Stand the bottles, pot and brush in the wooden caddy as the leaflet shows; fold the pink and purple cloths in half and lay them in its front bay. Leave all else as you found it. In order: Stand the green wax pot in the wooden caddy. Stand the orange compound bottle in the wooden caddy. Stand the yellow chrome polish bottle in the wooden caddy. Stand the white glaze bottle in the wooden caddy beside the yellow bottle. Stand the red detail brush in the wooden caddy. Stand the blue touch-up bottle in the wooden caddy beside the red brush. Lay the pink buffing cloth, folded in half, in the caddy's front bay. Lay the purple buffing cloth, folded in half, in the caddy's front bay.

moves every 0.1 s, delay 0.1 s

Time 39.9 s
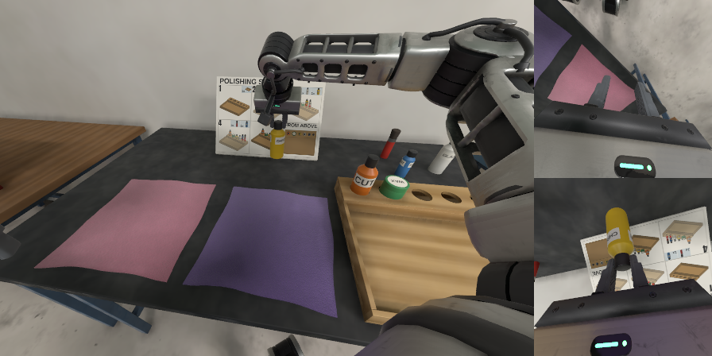C539 R512559380507583555401499514025e571514321 L416556275500600500409500459044e377520217 E476539

R555500490499501499500
R555500490
R554500490500501500500
R554499490500501500500
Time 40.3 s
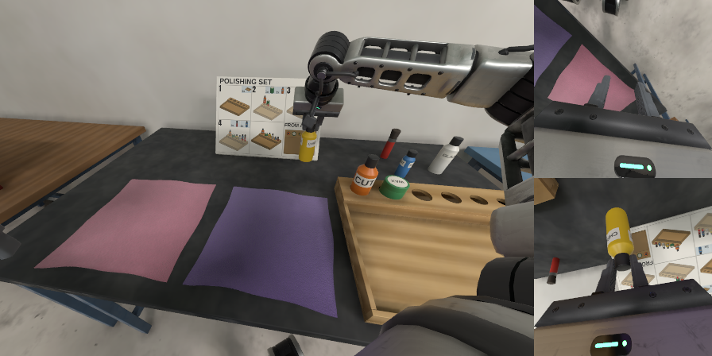C539 R536559376508583554401500515025e592519312 L416556275500600500409500459044e377520217 E476539

R554499490
R554499490500501500500
R555500490
R555499490500501500500
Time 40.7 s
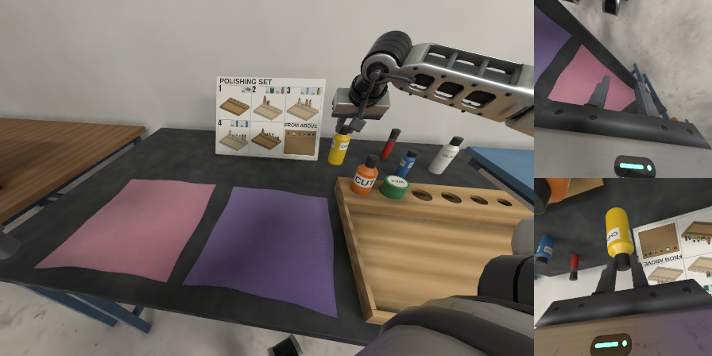C539 R559559371508583555401499516025e608528299 L416556275500600500409500459044e377520217 E476539

R554499490
R554499490500502499500
R554500490
R554499490e509523474
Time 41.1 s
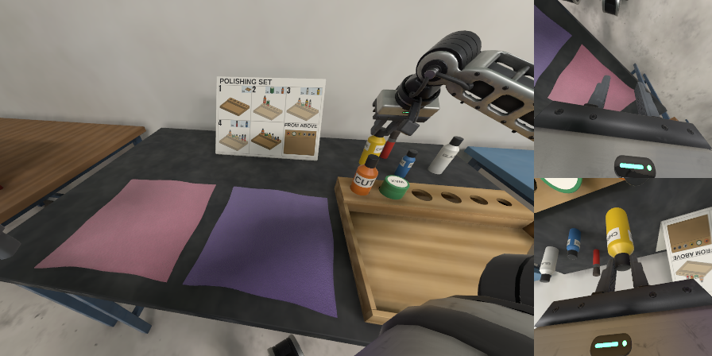C539 R583559367510583554402500518025e618538285 L416556275500600500409500459044e377520217 E476539

R554499489500501500500
R551500485
R539500472
R524499460e502526470
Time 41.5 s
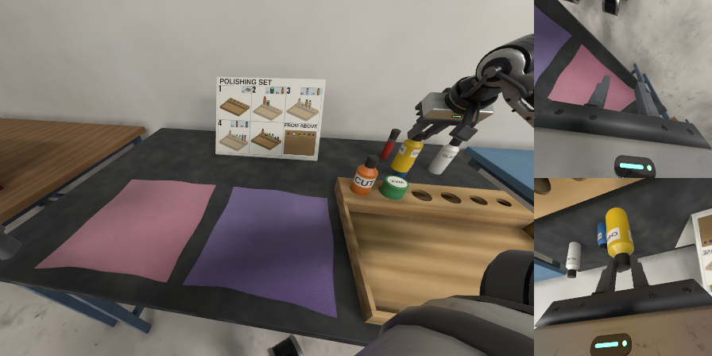C539 R605559361510584554402500519025e621548274 L416557275500600500409500459044e377520217 E476539

R508501453500501500500e500525469
R497503455e501516465
R495508468
R496511483
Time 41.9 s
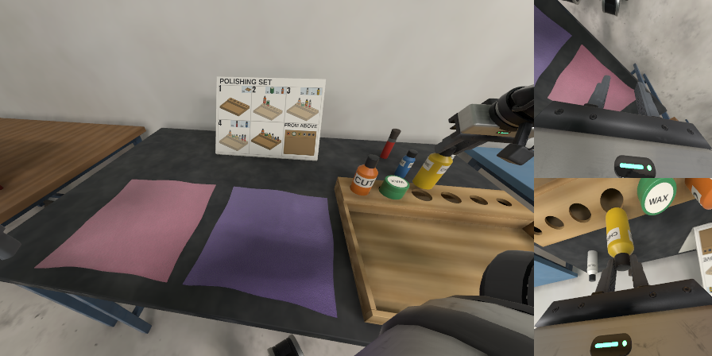C539 R609560342510583554402500519025e622557260 L416556275500600500409500459044e377520217 E476539

R497508494
hold
R499500500
hold
R500500500
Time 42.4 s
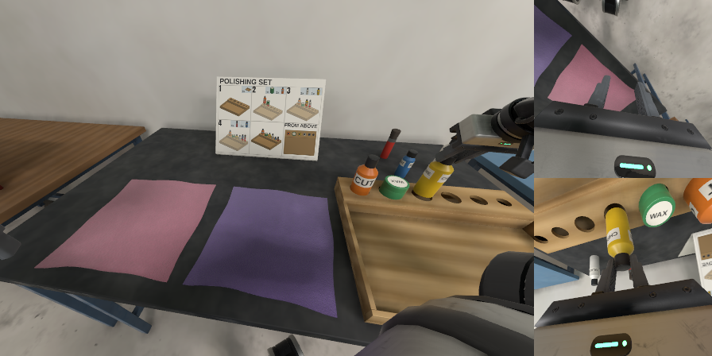C539 R608563340510584554402500519025e622559255 L416556275500600500409500459044e377520217 E476539

R501503499
R501506499
R501508499
R500507499
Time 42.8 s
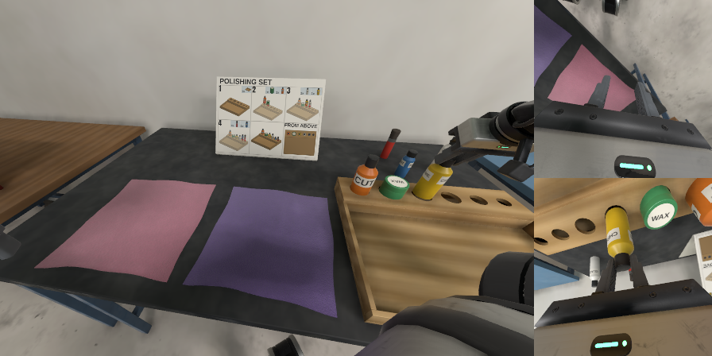C539 R608565340510584554402500519025e621560254 L416556275500600500409500459044e377520217 E476539

R500507500
R500506500
R500504500
hold
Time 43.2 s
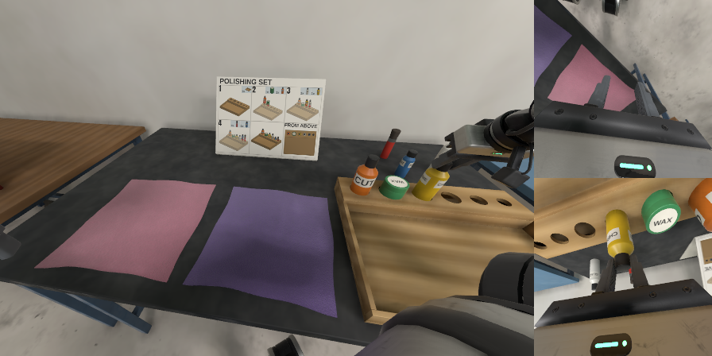C539 R608568339510584554402500519025e621560252 L416556275500600500409500459044e377520217 E476539

hold
hold
R500504500
R500509500
R500512499e497506496
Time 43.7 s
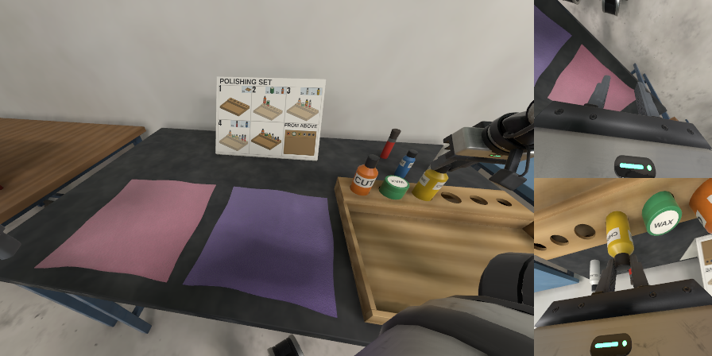C539 R608570339510584554402500519025e621561250 L416556275500600500409500459044e377520217 E476539

R500512499
R500511500
R500510500500500500513
R500506500
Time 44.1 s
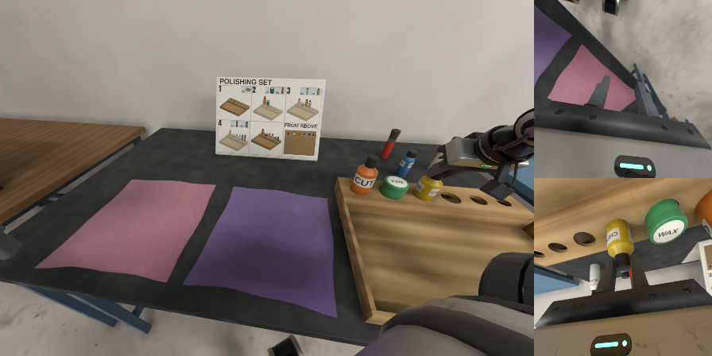C539 R608575339510584554402500519027e620563249 L416557275500600500409500459044e377520217 E476539

hold
hold
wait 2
R500491498
R501482498500500500503
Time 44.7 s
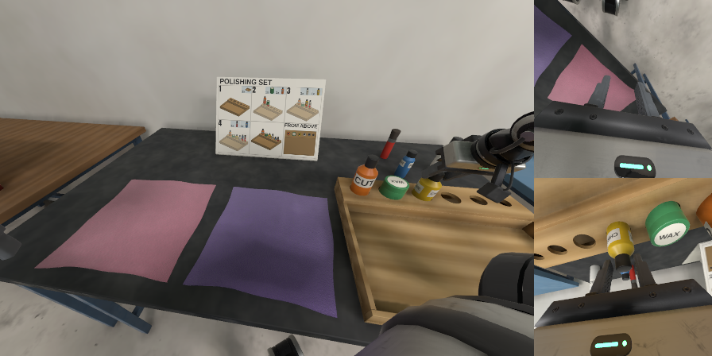C539 R608576339510583554402500519038e620563248 L416557275500600500409500459044e377520217 E476539

R508475505501503500500e503494515
R519474514501507499505e504490522
R531481526501510499500e504487525
R538490534502512499503e503484525
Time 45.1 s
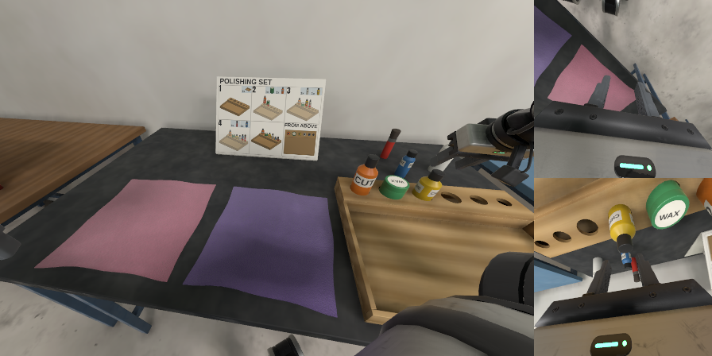C539 R612566342513583554403500524044e621560253 L416556275500600500409500459044e377520217 E476539

R541495537502514499500e502483526
R541496537502514499504e501482527
R541496538502514499500e499482528
R542496537502514498503
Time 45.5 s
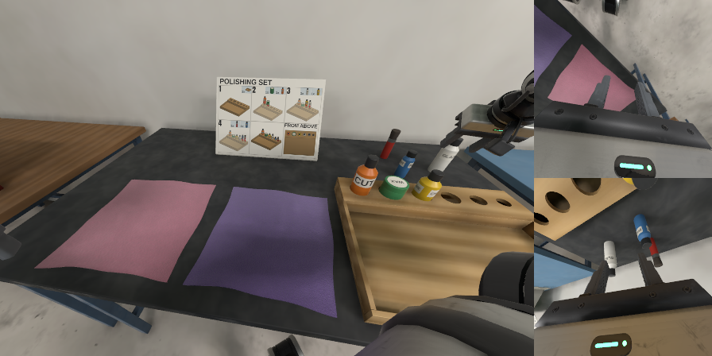C539 R629563357524582552409500542051e622552265 L416557275500600500409500459044e377520217 E476539

R540496535502513498500
R536496532502512498500
R527497525502509498500
R518498516502506498500
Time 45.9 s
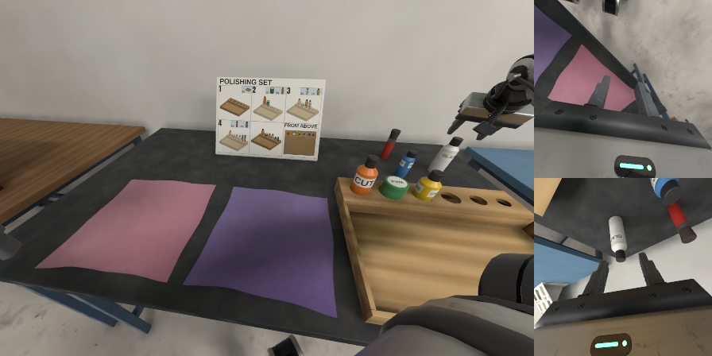C539 R646561372535580548419500559054e620543278 L416557275500600500409500459044e377520217 E476539

R510499508
hold
hold
hold
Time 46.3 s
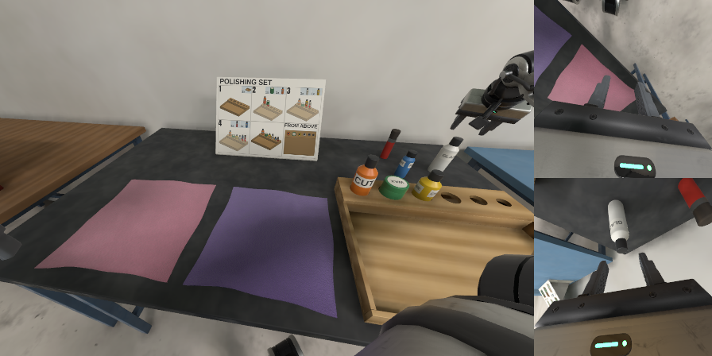C539 R651561376539579548422500563054e619540282 L416557275500600500409500459044e377520217 E476539

R502506501
R504512504500501500500
R506517506
R507519508
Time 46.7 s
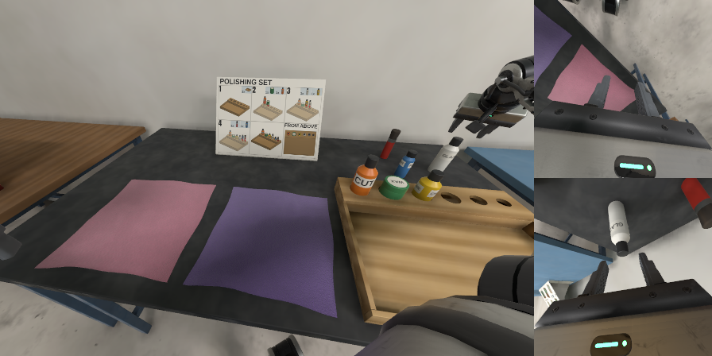C539 R652565378539579547423500564054e619540283 L416557275500600500409500459044e377520217 E476539

R508520509
R507518510
R506514508
R505510506500500500460
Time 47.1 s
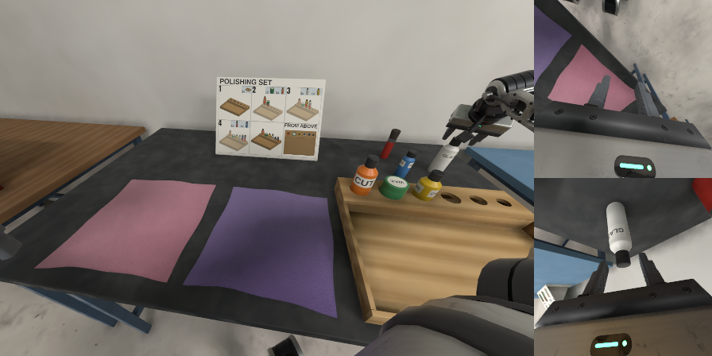C539 R655572381539579547423500564054e618538285 L416557275500600500409500459044e377520217 E476539

R503507504500500500460
R501504502500500501460
R500501501500500500475
hold
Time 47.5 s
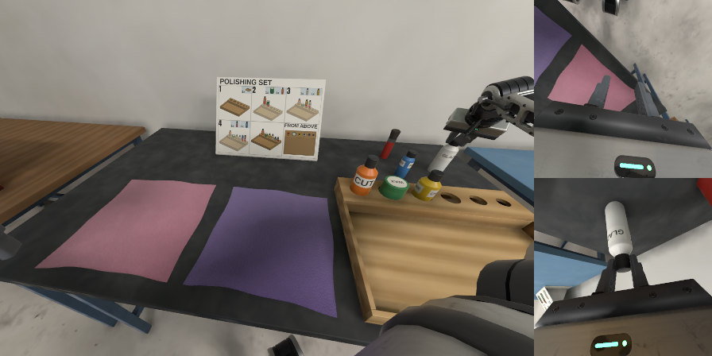C539 R656575383539579547423500564025e617538287 L416557275500600500409500459044e377520217 E476539

hold
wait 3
R499495498
R497486495
R494474490
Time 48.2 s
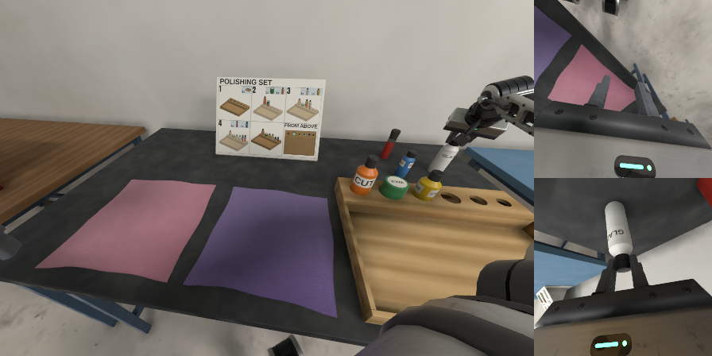C539 R656574382539579547423501564025e617538287 L416557275500600500409500459044e377520217 E476539

R491467485
R487467478500501500500
R482471472e506513483
R478480466500502500500e507518478
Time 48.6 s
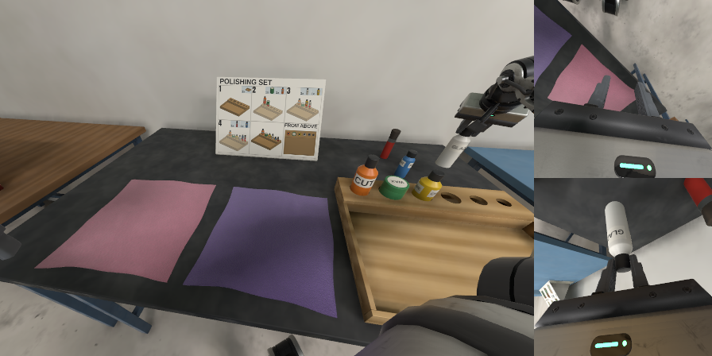C539 R652562376539579547423500564025e619540282 L416557275500600500409500459044e377520217 E476539

R475489461500502501500e506522476
R474495458500502501500
R474498458
R474500459500501500500
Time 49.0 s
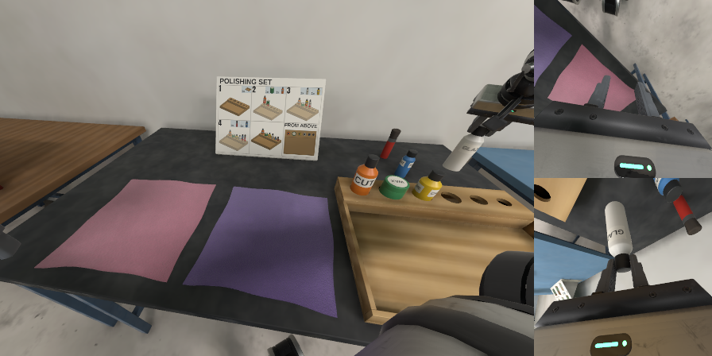C539 R640556358540579546425499566025e622550269 L416556275500600500409500459044e377520217 E476539

R474500460500502500500
R477503464
R481507470499501501500e501504477
R487510479e502497477
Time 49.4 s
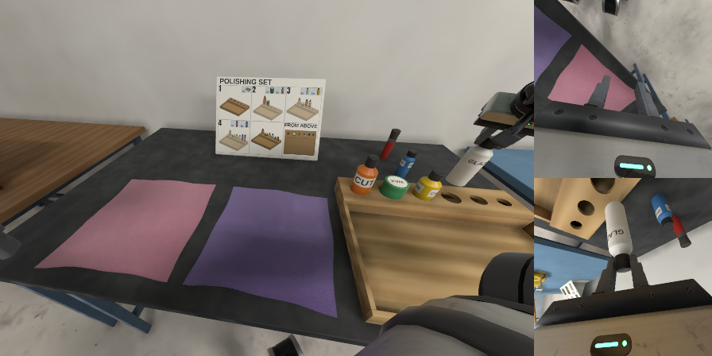C539 R631556343541579546426500567025e623554261 L416556275500600500409500459044e377520217 E476539

R491509487e501499483
R496506494
R498502498
hold
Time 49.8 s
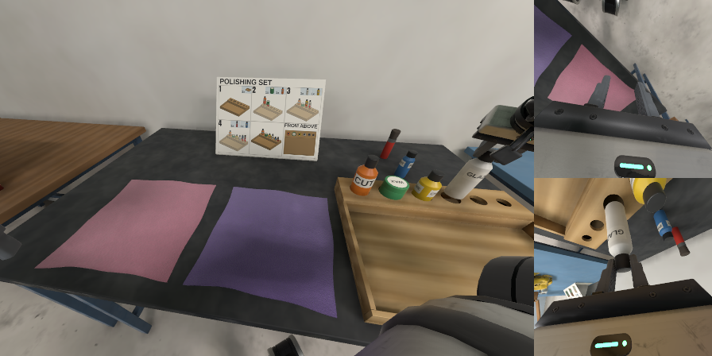C539 R627560337541579545426500568025e623555254 L416557275500600500409500459044e377520217 E476539

hold
R500503499
R499507498
R499508498
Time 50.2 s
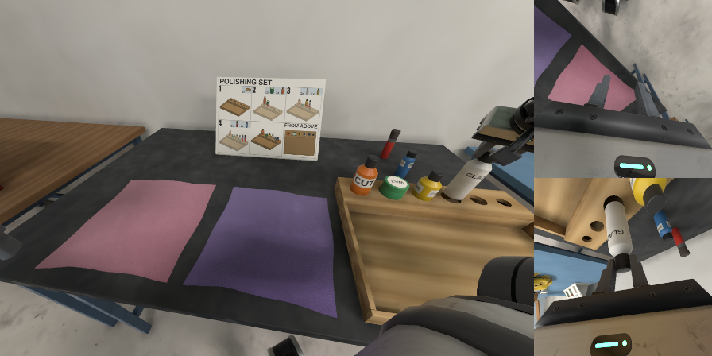C539 R627560337541579545426500568025e623555253 L416557275500600500409500459044e377520217 E476539

R499508499
R500507500
R500506500
R500504500
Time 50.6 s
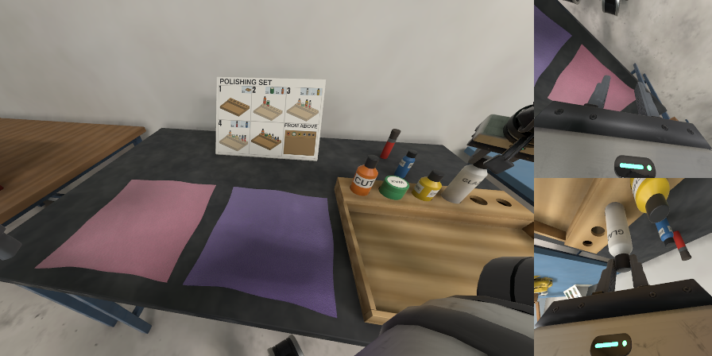C539 R627564336541579545426499568025e623555251 L416557275500600500409500459044e377520217 E476539

hold
hold
hold
R500504500
R500509500
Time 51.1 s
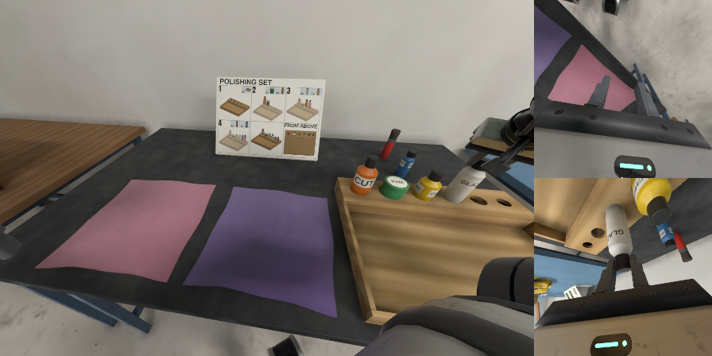C539 R627565336541579545426500568025e623555250 L416557275500600500409500459044e377520217 E476539

R500512499e498507496
R499513499e498506495
R500512500e499503495
R500510500500500500513
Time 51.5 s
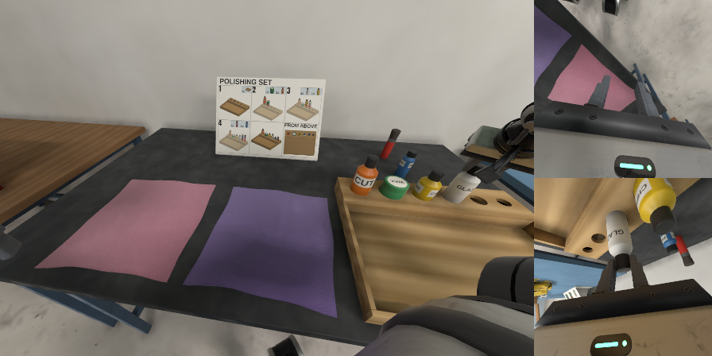C539 R627570336541579545426500568025e622557249 L416557275500600500409500459044e377520217 E476539

R500506500
hold
hold
hold
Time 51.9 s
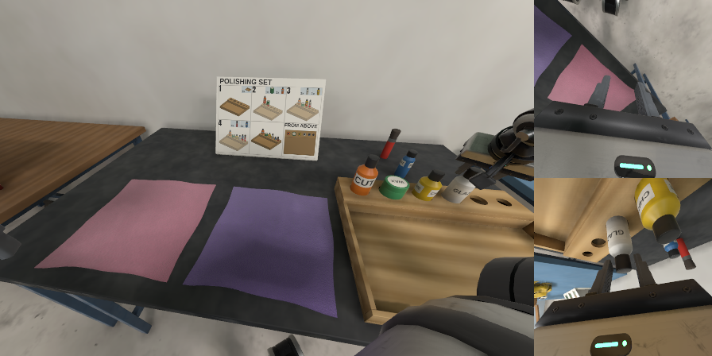C539 R627572336541579545426499568038e622557247 L416556275500600500409500459044e377520217 E476539

hold
R499492499
R497484499500500500503
R494478508500498500500
R493479520500497500505e503491525
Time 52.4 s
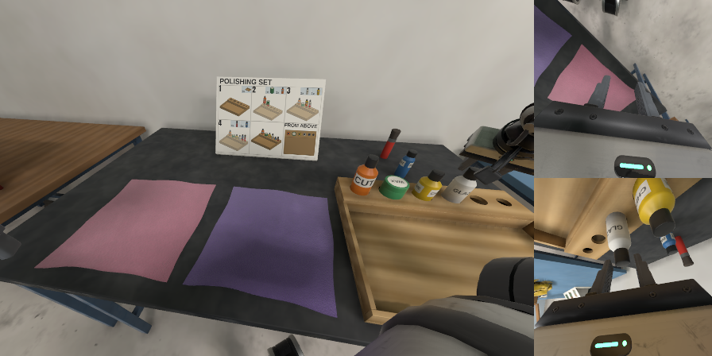C539 R626568336541579545426499567041e622556248 L416556275500600500409500459044e377520217 E476539

R493491534500495500500e502489531
R494504545500494499504e501486532
R493510550500493499500e500483532
R493511552500492500503e498483532
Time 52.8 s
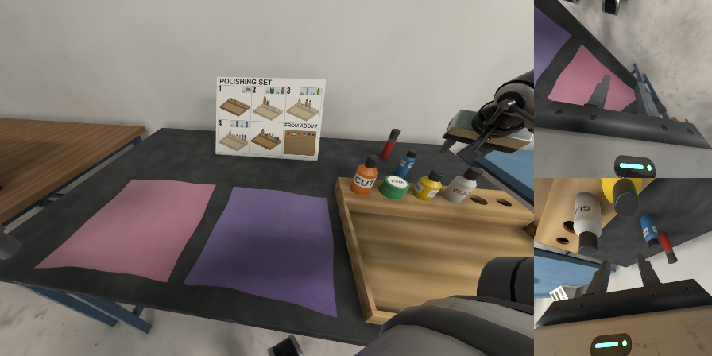C539 R623566355537579549420500560047e623549264 L416557275500600500409500459044e377520217 E476539

R493512551500492500500e495484534
R493511551501493500503
R493511551501493500500
R493511551501493500503
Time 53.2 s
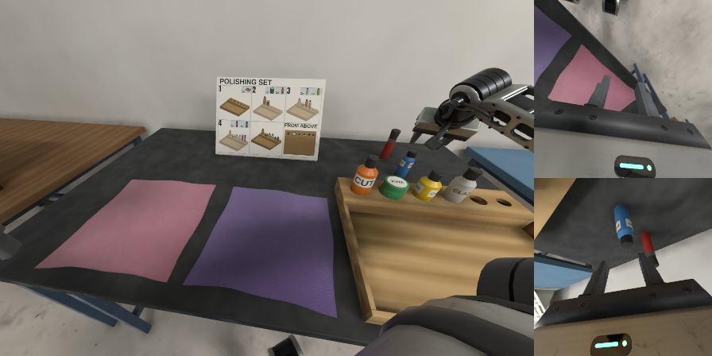C539 R620571377531579552414500551053e620541279 L416557275500600500409500459044e377520217 E476539

R493511548501493500500
R494510543501493499500
R496507532500495499500
R497505521500497500500
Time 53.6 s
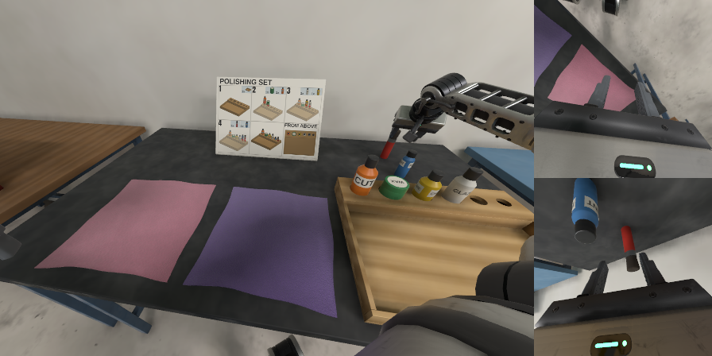C539 R618575393527579555410501544056e615536291 L416557275500600500409500459044e377520217 E476539

R499503510
R500501503501499500500
hold
hold
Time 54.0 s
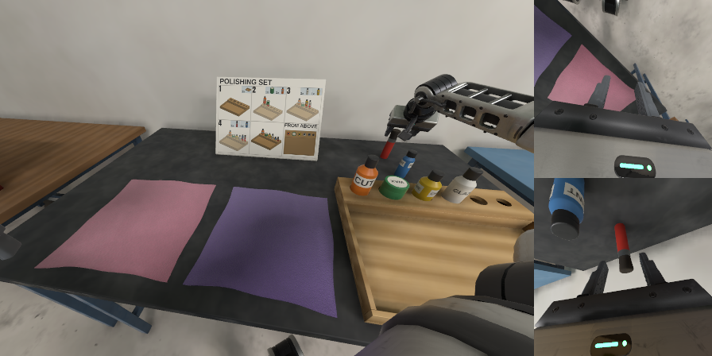C539 R617576397526579556409500542056e612534295 L416557275500600500409500459044e377520217 E476539

R502505504
R504510508
R505516512
R506519515
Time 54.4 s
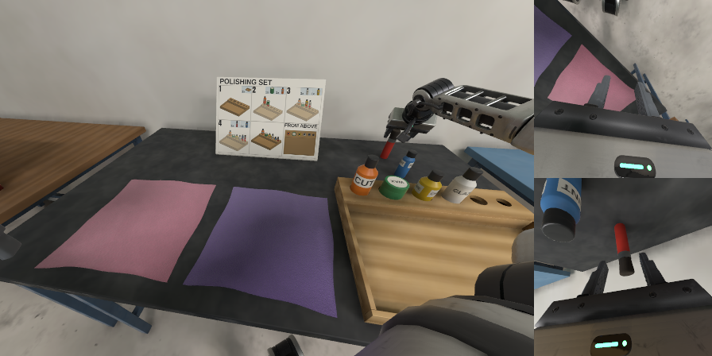C539 R618579400526579556409500542056e611534297 L416557275500600500409500459044e377520217 E476539

R507520514
R506518512
R504515510
R503511508500500500460
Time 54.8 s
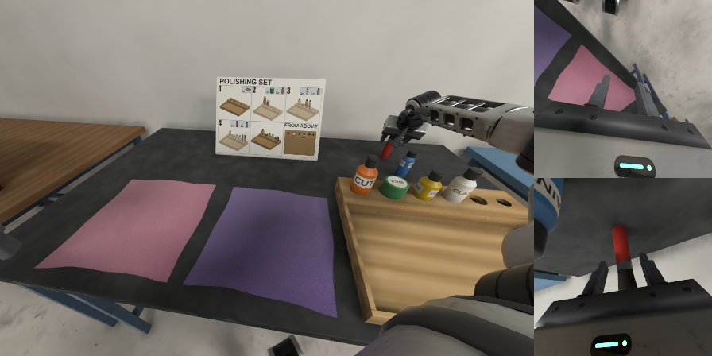C539 R621588406526579556409500542056e605535304 L416557275500600500409500459044e377520217 E476539

R503507505500500500460
R502503503500500500460
R500502501500500500474
hold
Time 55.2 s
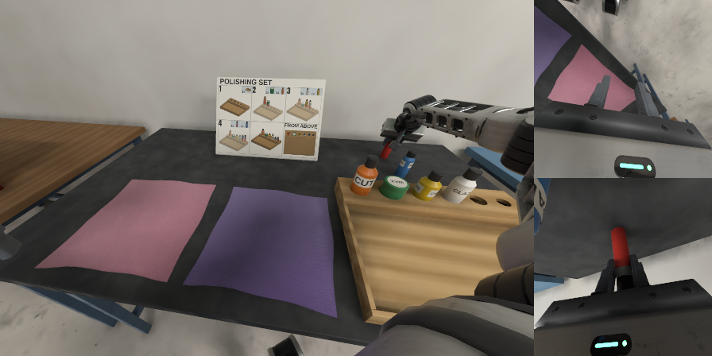C539 R622589407526579556409500542026e604536306 L416557275500600500409500459044e377520217 E476539

hold
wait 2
R501494498
R502484496
R504470492500501500500
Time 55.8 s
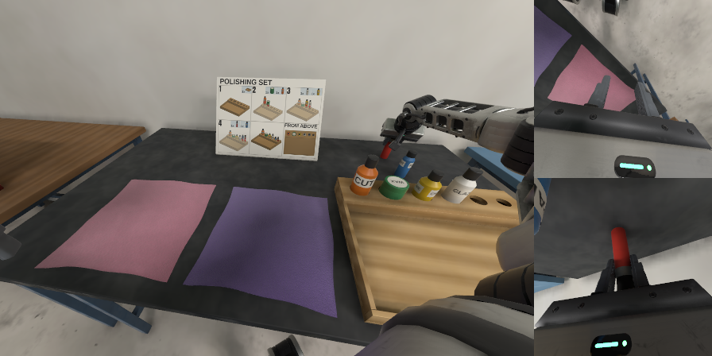C539 R622589407526579556409500542026e604535305 L416557275500600500409500459044e377520217 E476539

R505461489
R507458484500502500500
R509461478500502500500
R513470468500503500500
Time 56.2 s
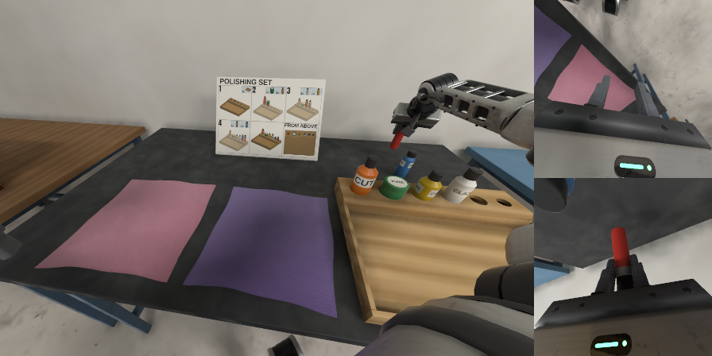C539 R624573402527579555410500543026e608533300 L416557275500600500409500459044e377520217 E476539

R517480459500504500500
R520490454500504500500
R521497452500504500500e517524461
R521500451500504500500e514528462
